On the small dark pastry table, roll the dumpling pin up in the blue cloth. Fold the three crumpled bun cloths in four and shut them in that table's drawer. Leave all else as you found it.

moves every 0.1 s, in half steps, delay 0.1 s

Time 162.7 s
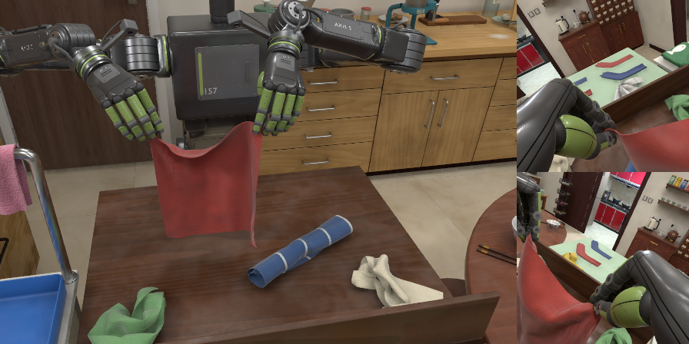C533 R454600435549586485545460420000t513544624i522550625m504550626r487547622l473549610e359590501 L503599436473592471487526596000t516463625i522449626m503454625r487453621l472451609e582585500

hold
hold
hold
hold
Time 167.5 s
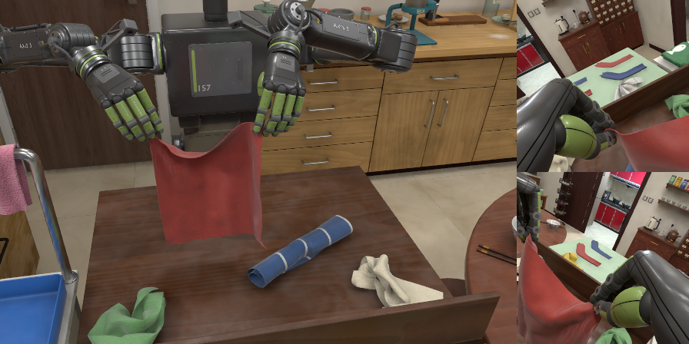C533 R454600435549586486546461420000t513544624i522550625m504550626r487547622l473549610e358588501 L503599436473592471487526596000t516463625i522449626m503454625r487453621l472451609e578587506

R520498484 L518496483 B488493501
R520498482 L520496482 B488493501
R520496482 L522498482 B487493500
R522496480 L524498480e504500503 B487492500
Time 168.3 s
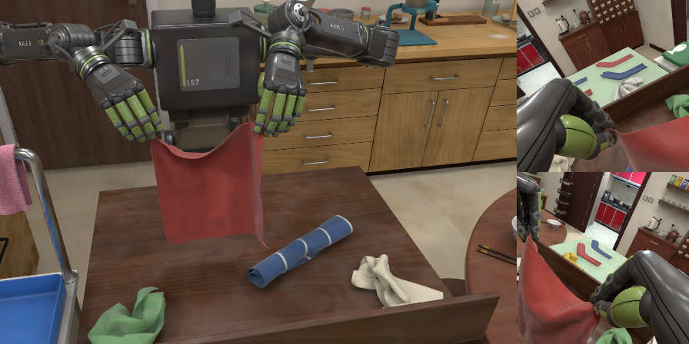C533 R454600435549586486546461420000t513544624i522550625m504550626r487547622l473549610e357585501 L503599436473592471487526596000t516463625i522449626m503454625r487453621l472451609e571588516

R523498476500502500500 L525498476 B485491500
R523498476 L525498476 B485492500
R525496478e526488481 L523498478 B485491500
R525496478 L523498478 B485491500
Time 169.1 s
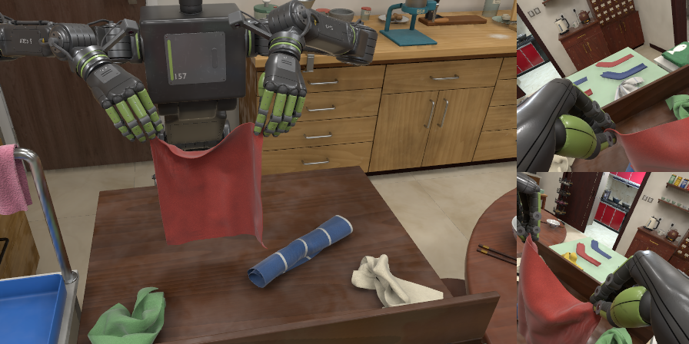C533 R454600435549586485545461420000t513544624i522550625m504550626r487547622l473549610e358582504 L503599436473592471486526596000t516463625i522449626m503454625r487453621l472451609e561590526

R522498480 L522498480 B487492500
R522496482 L522496482 B487492500
R520496480 L518498481 B488492500
R518498481 L518498481 B488493500
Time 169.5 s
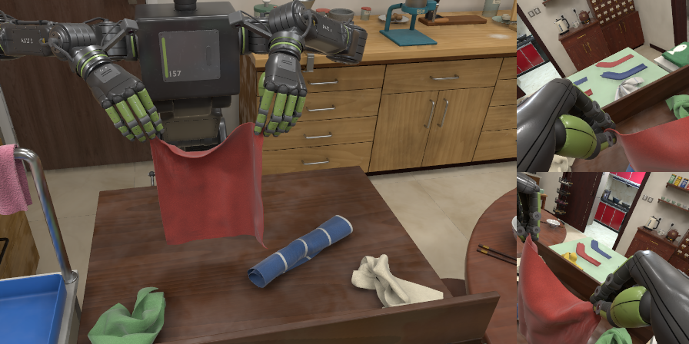C533 R455600434549586486545461420000t513544624i522550625m504550626r487547622l473549610e359582505 L503599436473592471486526596000t516463625i522449626m503454625r487453621l472451609e556591530

R518498483 L518498483 B489493500
R517498485 L518498483 B489494500
R515496487 L515496485 B490494500
R513498486 L515498489 B491495500
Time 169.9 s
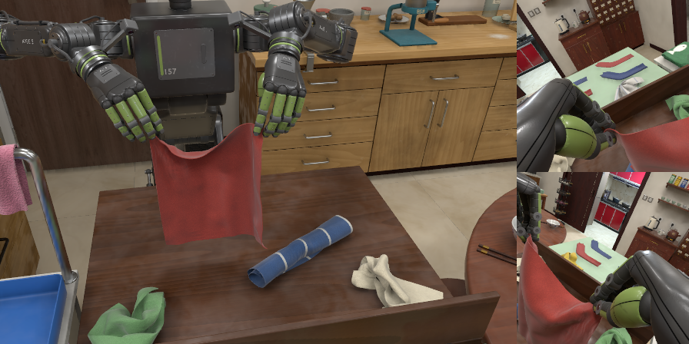C533 R455600434549586486545461420000t513544624i522550625m504550626r487547622l473549610e360582506 L503599436473592472487526596000t516463625i522449626m503454625r487453621l472451609e550591534

R513498488 L512498490 B492495500
R512498490 L513498488 B493495500
R510498492e515496495 L510498490 B493496500
R507498493 L507496493 B494497501
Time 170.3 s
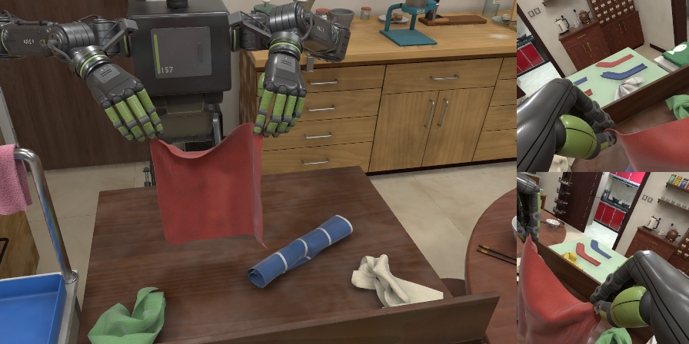C533 R454600434549586486545461420000t513544624i522550625m504550626r487547622l473549610e361582507 L503599436473592472487526596000t516463625i522449626m503454625r487453621l472451609e546591536

R507496495 L507496497 B495497500
R507496497 L509496498 B497498500
R504500499 B498499500
R504500499 L502498498
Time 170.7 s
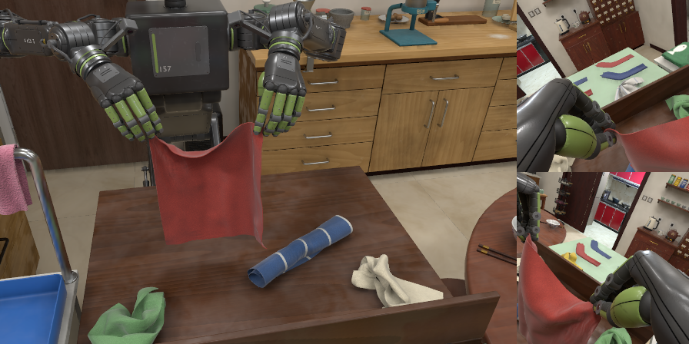C533 R454600435549586485545461420000t513544624i522550625m504550626r487547622l473549610e361582509 L503599436473592471486526596000t516463625i522449626m503454625r487453621l472451609e544591537

hold
hold
hold
hold
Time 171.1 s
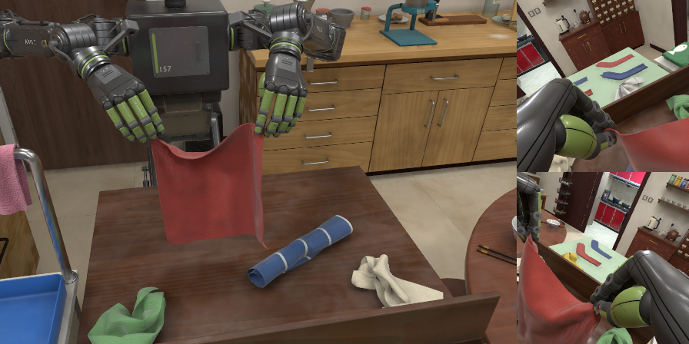C533 R455600434549586486545461420000t513544624i522550625m504550626r487547622l473549610e362582508 L503599436473592471486526596000t516463625i522449626m503454625r487453621l472451609e544591537

hold
hold
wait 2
R495500503502502500500 L495500505
R489502504502504502500 L490502508502500500500
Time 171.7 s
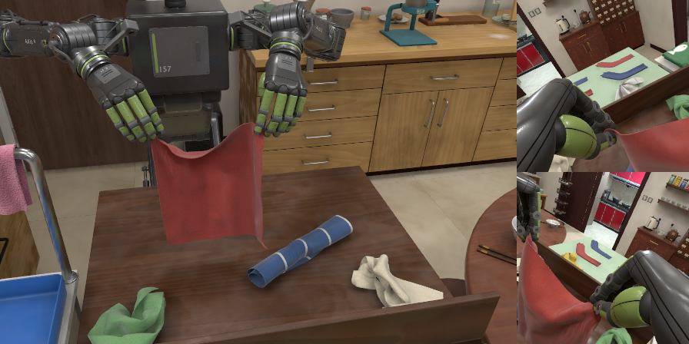C533 R455600434549586485545461420000t513544624i522550625m504550626r487547622l473549610e362582508 L503599436473592471486526596000t516463625i522449626m503454625r487453621l472451609e544591537

R483502505503506505500 L485504511502498498500
R476504505505508505500 L481504512502498498500
R472506507505510505500 L477506514504498499500
R470506506505510505500 L474508515504498499500
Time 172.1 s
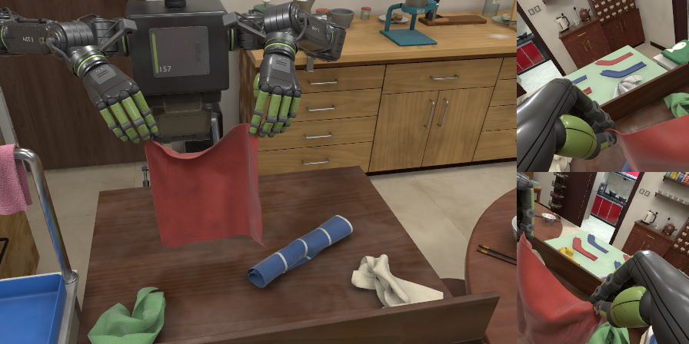C533 R451601435546588486543464417000t513544624i522550625m504550626r487547622l473549610e360581510 L501600437474592472485525596000t516463625i522449626m503454625r487453621l472451609e544591537

R468506506507510507500 L474508517504498499500
R468506506507512507500 L476508518504498499500
R468506506507512507500 L476508516504498499500
R470506506507510507500 L476508516504498499500
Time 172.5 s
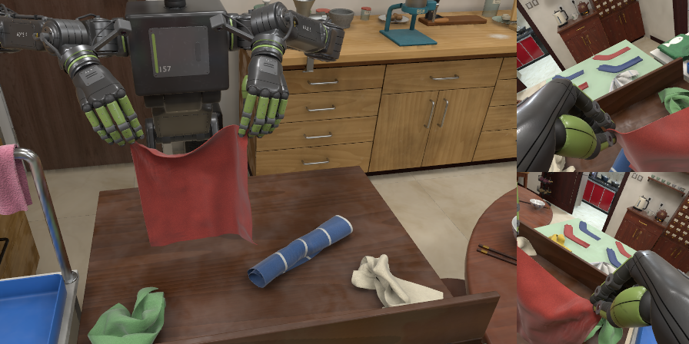C533 R444603435541590486537470412000t513544624i522550625m504550626r487547622l473549610e357579512 L495603441475594475484521596000t516463625i522449626m503454625r487453621l472451609e543591536

R470506506507510506500 L476508518504498499500
R470506506507512506500e492488509 L476508518504498499500
R468506506507512507500 L476508516505498497500
R470506506507510507500 L476508516
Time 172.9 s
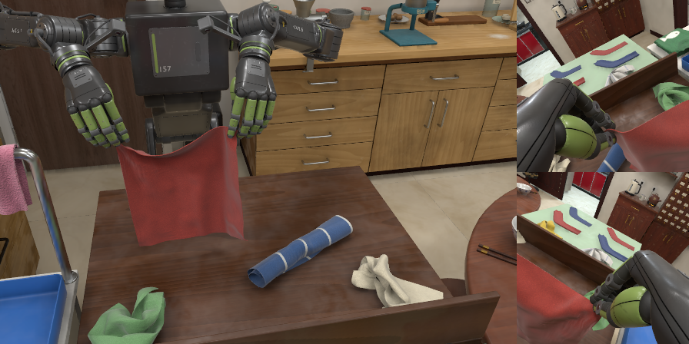C533 R437605436536593488531476408000t513544624i522550625m504550626r487547622l473549610e354578514 L490605444476595478483518597000t516463625i522449626m503454625r487453621l472451609e542591536

R470506506507510507500 L476508518504498499500
R470506506507512507500 L476508518504498499500
R470506506505512505500 L477506514504498499500
R474506505505508505500 L481506512
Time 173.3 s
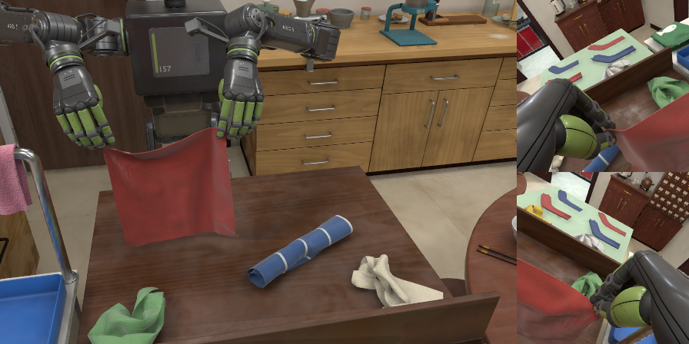C533 R431607437530595490524482405000t514544624i522550625m504550626r487547622l473549610e352576515 L485607447478595480482516597000t516463625i522449626m503454625r487453621l472451609e540591535

R481504504505506505500 L485504511502500498500
R487500503503504505500 L490504510
hold
R500498502500502500500
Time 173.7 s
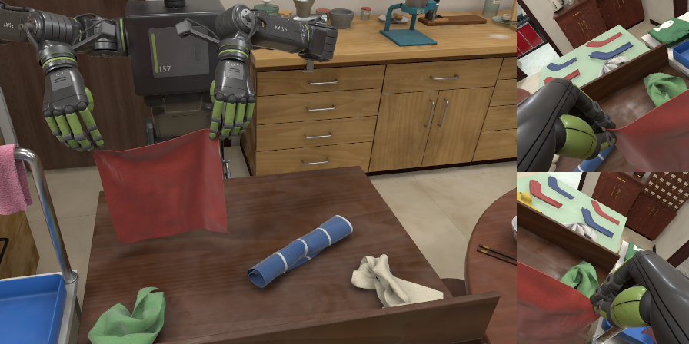C533 R426609438527596492520486403000t514544624i522550625m504550625r487547622l473549610e351576516 L481609449479596482481514597000t516463625i522449626m503454625r487453621l472451609e538591534

R502498502
hold
L502498502500498500500
hold
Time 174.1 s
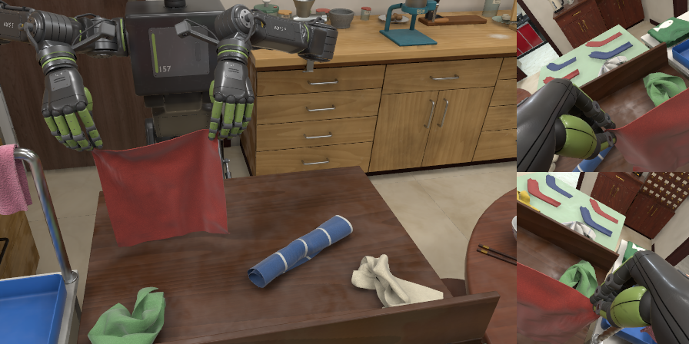C533 R426609438527596492519486403000t514544624i522550625m504550625r487547622l473549610e351576516 L481609449479596482481514597000t516463625i522449626m503454625r487453621l472451609e538591534

hold
R499496504
hold
hold
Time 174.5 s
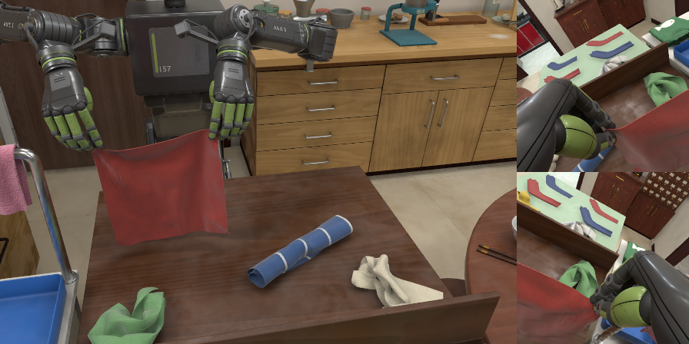C533 R425609438527596492519486403000t514544624i522550625m504550625r487547622l473549610e351576516 L481609449479596482480514597000t516463625i522449626m503454625r487453621l472451609e538591534

hold
R502498502
hold
hold
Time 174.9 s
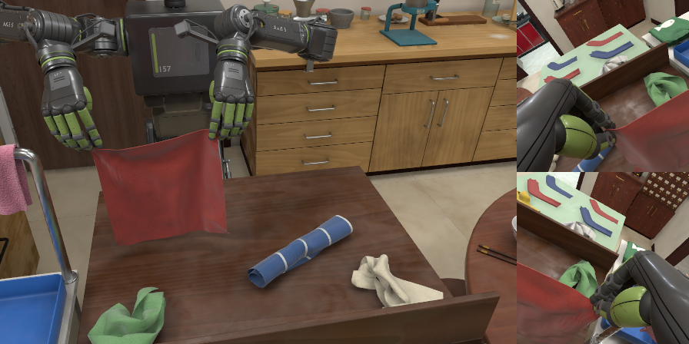C533 R425609438527596492519486403000t514544624i522550625m504550625r487547622l473549610e351576516 L481609449479596482480514597000t516463625i522449626m503454625r487453621l472451609e538591534

hold
R501502506 L501502506
R500508510500500502500 L500506510502500500500
R499514514502500502500 L499514514504500499500
R499516516504500503500 L496518518504500499500e504498503
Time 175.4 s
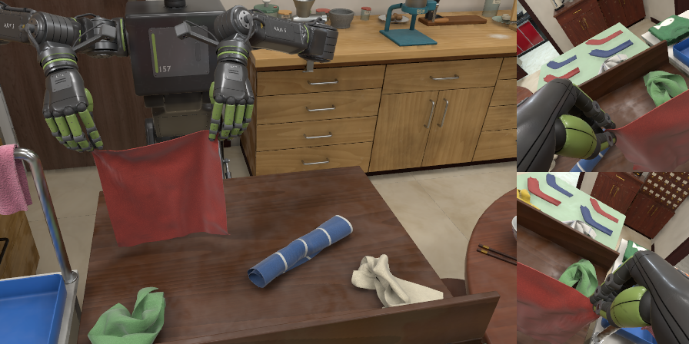C533 R425610439526596492519486403000t514544624i522550625m504550625r487547622l473549610e350576516 L481610450479596483480513597000t516463625i522449626m503454625r487453621l472451609e539591534

R498520520505500505500e497498504 L496520522504500499500e505500503
R497522524 L497520524504500499500
R499520526503500505500 L497520526506500499500
R497520526 L497518526
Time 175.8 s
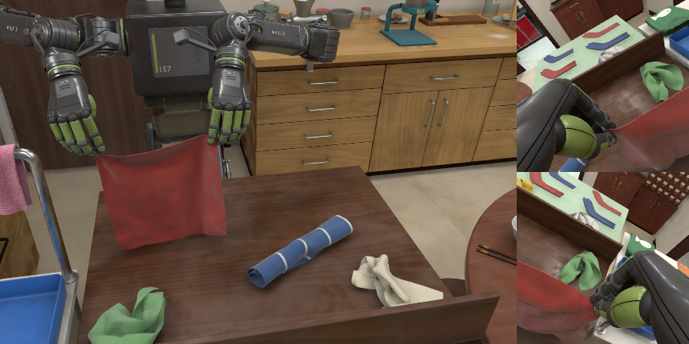C533 R425615443523597494520490402000t514544624i522550625m504550625r487547622l473549610e349576517 L480615454480597486480510598000t516463625i522449626m503454625r487453621l472451609e540592535

R494516527 L496516528502502498500
R494516529 L496516530
R496514530 L494514531500500500500
R496512530 L496514532
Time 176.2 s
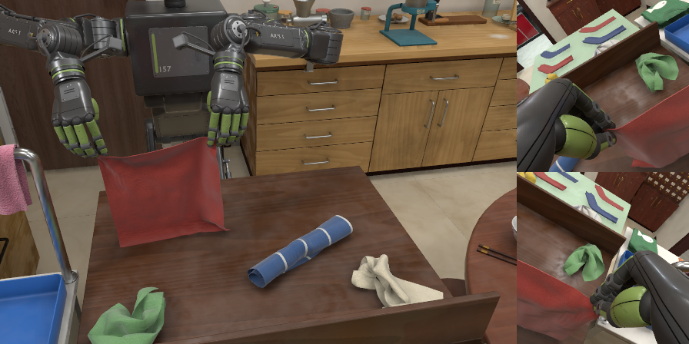C533 R423619448522597495520491402000t514544624i522550625m504550625r487547622l473549610e346578519 L479619460481597488481509598000t516463625i522449626m503454625r487453621l472451609e542593536

R496512532 L496514532
R495512534 L496512532
R495512534 L495512534
R493510533e485500513 L495512534
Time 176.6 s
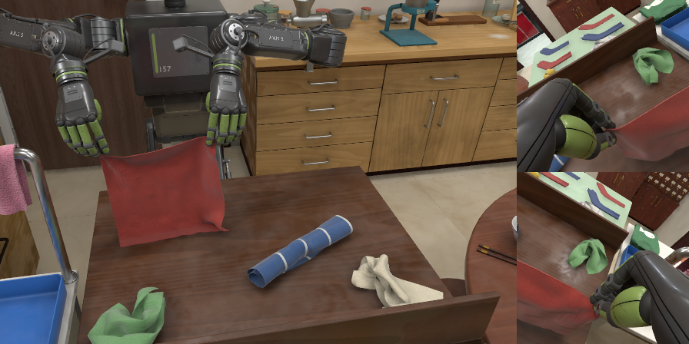C533 R422622455522597495520491402000t514544624i522550625m504550625r487547622l473549610e342579522 L478622466481597487481509598000t516463625i522449626m503454625r487453621l472451609e545595538

R494510531 L493512533
R496510532 L495512534
R495514534 L495512534e511500508
R495514534 L496512532
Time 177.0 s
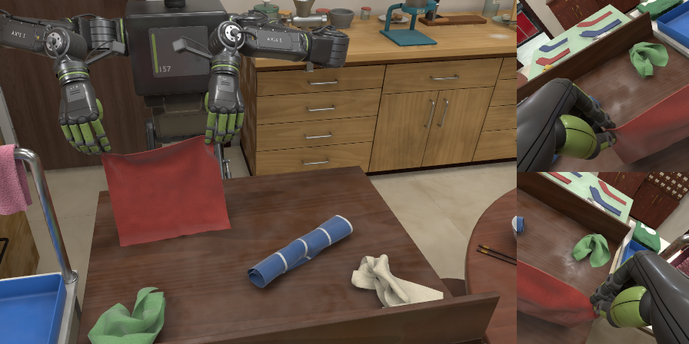C533 R421625461522597495520491402000t514544624i522550625m504550625r487547622l473549610e338580525 L477625473481597487481509598000t516463625i522449626m503454625r487453621l472451609e547597539

R496512532 L494512531
R494514531 L496514532502500500500
R494516531 L496514532
R496516530 L496514530
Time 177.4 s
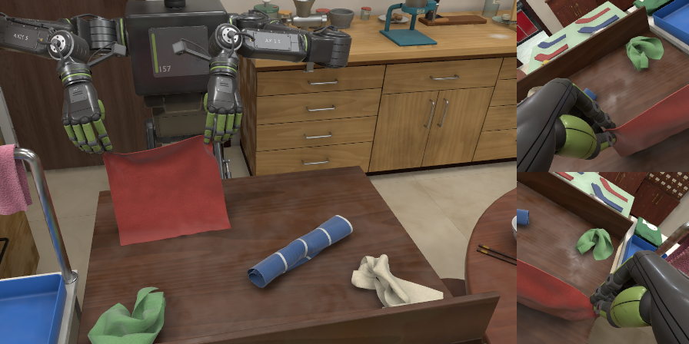C533 R419629468522597495520491402000t514544624i522550625m504550625r487547622l473549610e335582527 L476629479481597488481508598000t516463625i522449626m503454625r487453621l472451609e549597540

R496516530 L494516529
R496516530 L496518530
R496516530 L496518530
R496516530 L496516530
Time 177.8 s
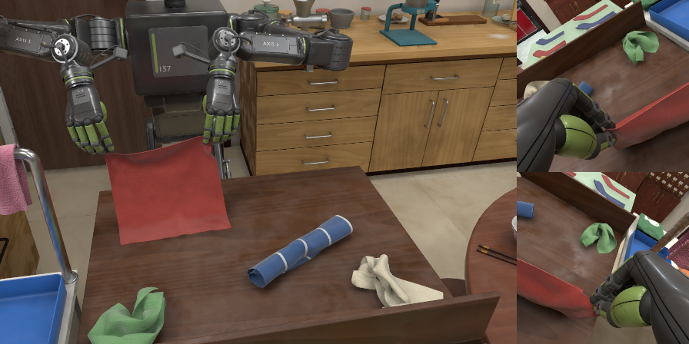C533 R418633474522597495520491402000t514544624i522550625m504550625r487547622l473549610e332584529 L474633485481597488481508598000t516463625i522449626m503454625r487453621l472451609e550599541

R494516529 L496516530
R494518527e490504510 L494518529
R496518528 L494518529
R496518528 L496518530
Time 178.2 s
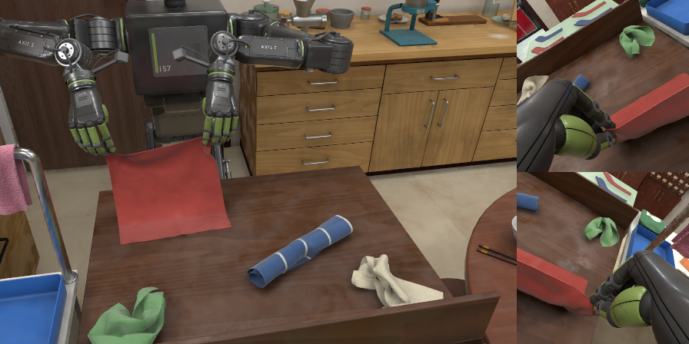C533 R417637480522597495520491402000t514544624i522550625m504550625r487547622l473549610e329586531 L473637491481597488481508598000t516463625i522449626m503454625r487453621l472451609e551601542

R496518530 L496518528
R496518530 L496518528e502506500
R496520528 L494520529e504504501
R497518526 L496520528
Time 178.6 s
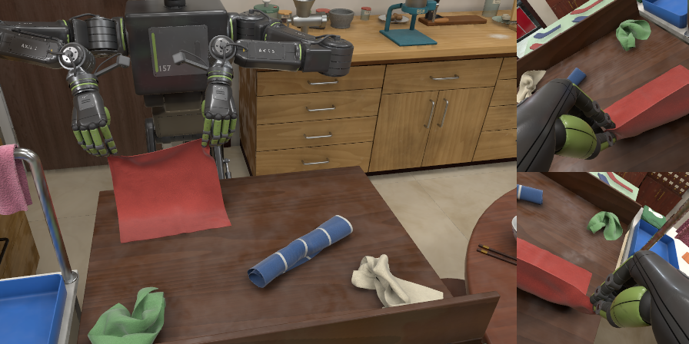C533 R416641486522597495520491402000t514544624i522550625m504550625r487547622l473549610e327588533 L472641497481597488481509598000t516463625i522449626m503454625r487453621l472451609e552603542

R495518525 L497518526
R495514524 L498514522
R498512518 L496512518
R500508512 L497510514
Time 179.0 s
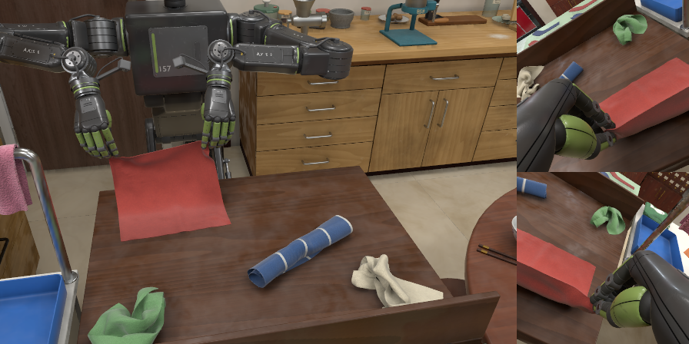C533 R415645490522597495520491402000t514544624i522550625m504550625r487547622l473549610e325591535 L471645502481597488481509598000t516463625i522449626m503454625r487453621l472451609e552605542

R500504508
L501500504
hold
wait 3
R503498496 L502498498
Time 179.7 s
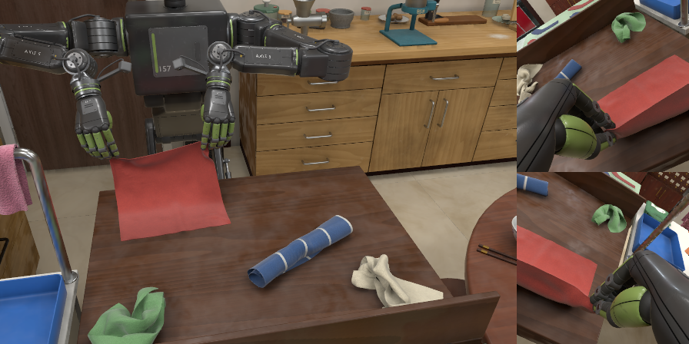C533 R415646491522597496520491402000t514544624i522550625m504550625r487547622l473549610e325592536 L471646503481597488481508598000t516463625i522449626m503454625r487453621l472451609e551606542

R504498491 L504498493
R505498485 L505498485
R506498479502500500500 L508500481502500500500
R509500475 L509502477
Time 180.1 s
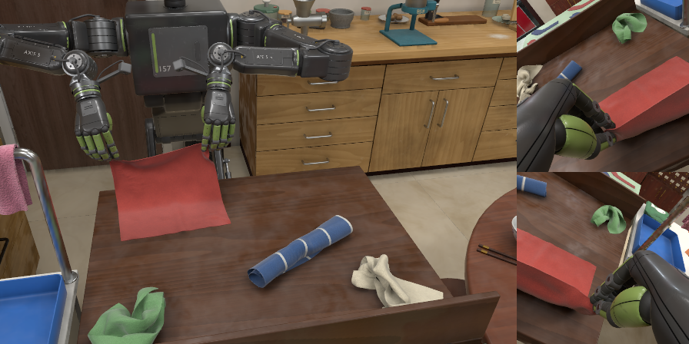C533 R415646489522597496520491402000t514544624i522550625m504550625r487547622l473549610e326592534 L471646500481598488481508598000t516463625i522449626m503454625r487453621l472451609e551606542

R510500473502498502500 L509502475502498500500
R510502473e516486483 L507502475
R510502473 L507504477
R509502475502500500500 L507506477502500498500
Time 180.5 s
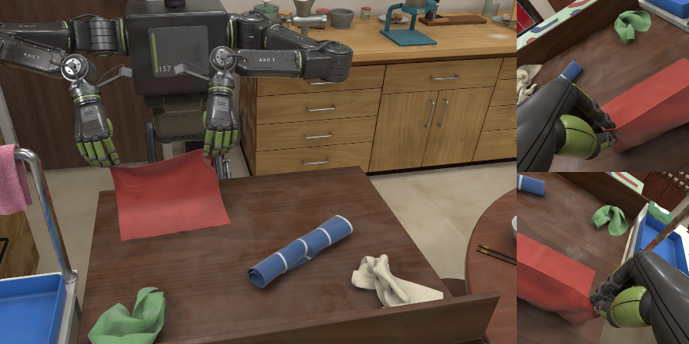C533 R417647482521598497521493402000t514544624i522550625m504550625r487547622l473549610e329590531 L473647494481598490480507598000t516463625i522449626m503454625r487453621l472451609e552607542

R507504475502500502500 L509506477502498498500
R507504475 L509506477
R509504475502500500500 L507508477
R509506477 L506508479502500500500e496496497
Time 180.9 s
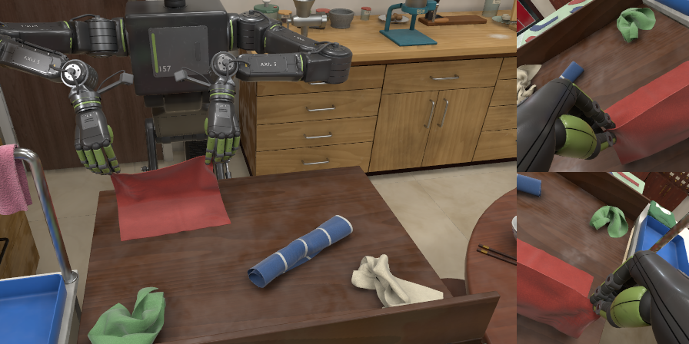C533 R419649477520598499521494402000t514544624i522550625m504550625r487547622l473549610e332589527 L474649489482598491479505598000t516463625i522449626m503454625r487453621l472451609e551608542

R507508477502498502500 L508510479
R507512477 L506512479502498498500
R509514477502500502500 L506516481502498498500
R509516477 L506516481
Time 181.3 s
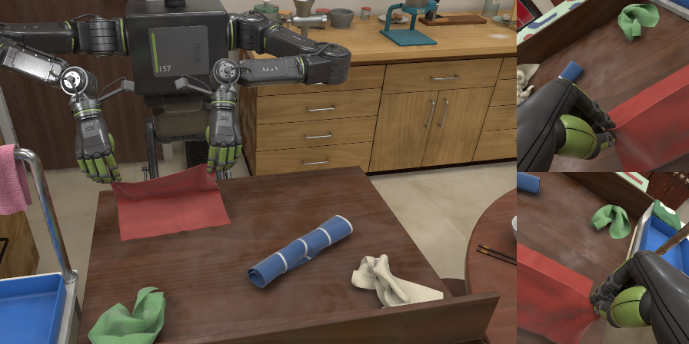C533 R420651471519598500522496402000t514544624i522550625m504550625r487547622l473549610e335589524 L476652484483598493478503598000t516463625i522449626m503454625r487453621l472451609e550608541

R508516479502500500500 L508516481502500500500
R506516479 L508516481
R506518479502498502500 L506518481502498500500
R506518479 L506518481
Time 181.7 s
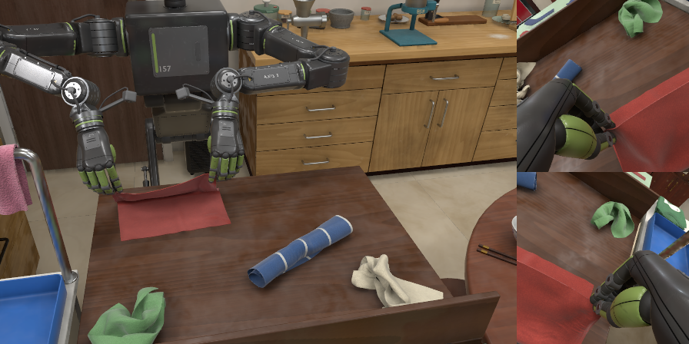C533 R422655466518598502522498402000t514544624i522550625m504550625r487547622l473549610e339590520 L477656480483598494478502598000t516463625i522449626m503454625r487453621l472451609e550610541

R506518481502500500500e522498484 L506518481502500500500
R506518481502500500500e519498486 L508516481502500500500
R508516479 L508516483
R508518481502500500500 L506516483
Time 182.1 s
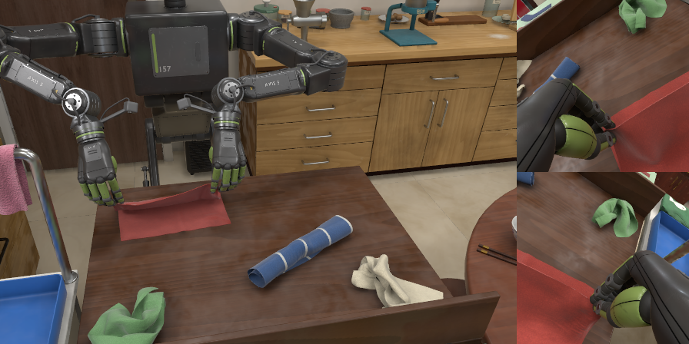C533 R423660461517598504523500403000t514544624i522550625m504550625r487547622l473549610e343590517 L478660475483598496478500597000t516463625i522449626m503454625r487453621l472451609e548612540

R506516481 L506518483502498500500
R506516481502498502500 L506518483
R506516481 L506516483
R506518481 L506516483500500500500
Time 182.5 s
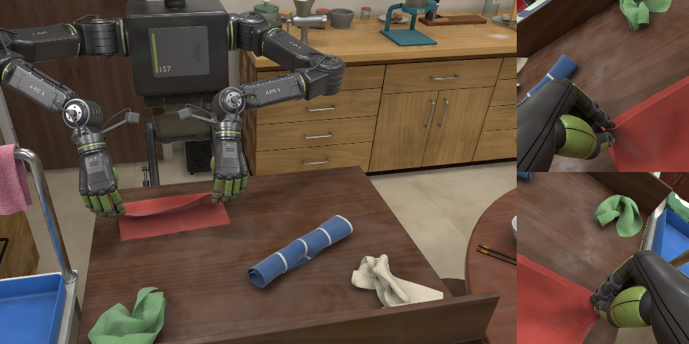C533 R424664457516598505524501403000t514544624i522550625m504550625r487547622l473549610e346592514 L479664471482598497477499597000t516463625i522449626m503454625r487453621l472451609e547614539

R506520481500500500500 L506518483
R508518481 L506518483502498500500
R506518483502500500500 L506518483
R505516485 L505516485
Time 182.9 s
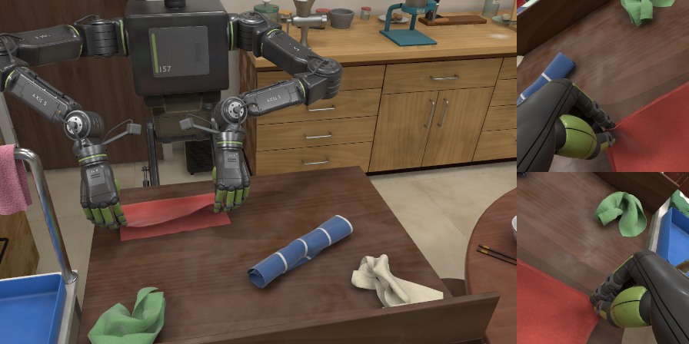C533 R425669452516598506524502403000t514544624i522550625m504550625r487547622l473549610e350594512 L480669467482598498476497597000t516463625i522449626m503454625r487453621l472451609e545616538

R505514487 L504514489500500500500e493500494
R504512489500498500500 L504512491
R504508493 L504506493
R500502498500500500500 L502502498
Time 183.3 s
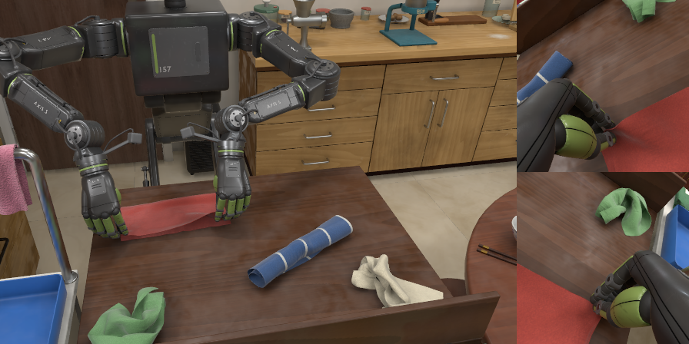C533 R426672449516598507525503403000t514544624i522550625m504550626r487547622l473549610e353596510 L481672464482598499476497597000t516463625i522449626m503454625r487453621l472451609e544617537

hold
R500498502
hold
R502498502
R504500503 L504500501
R507502504 L506502501
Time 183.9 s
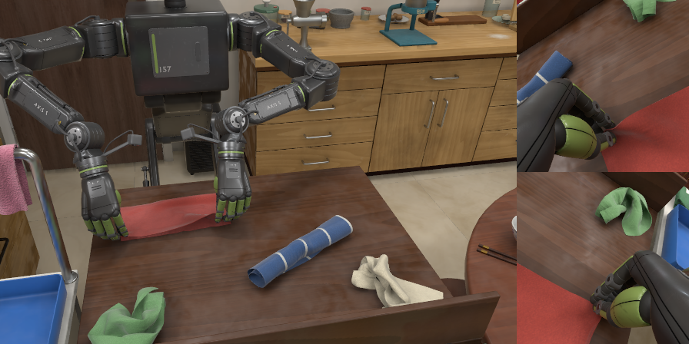C533 R426672449516598507524503403000t514544624i522550625m504550626r487547622l473549610e353597510 L481672464482598498476497597000t516463625i522449626m503454625r487453621l472451609e544617537

R510504502 L508504502
R508504502 L508504502
L506502501
hold
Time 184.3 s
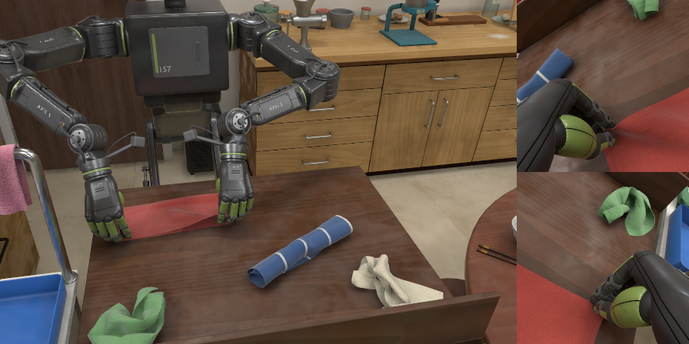C533 R428674449516598507524503403000t514544624i522550625m504550626r487547622l473549610e354597509 L482673463482598499476497597000t516463625i522449626m503454625r487453621l472451609e544618538

R502496502
hold
Rt502509497 Lm501502499
Rt502501499i499499500m500503500r500506501l498506501 Lt500494497i499502499m500496500r500494501l499495501
Rt502488500i500512501m500512500r500513501l498517501 Lt500507499i500489501m500485501r499486501l498487501
Rt501479500i500520500m500517500r500522500l500519500 Lt499515499i499485499m500474502r499478500l499477500
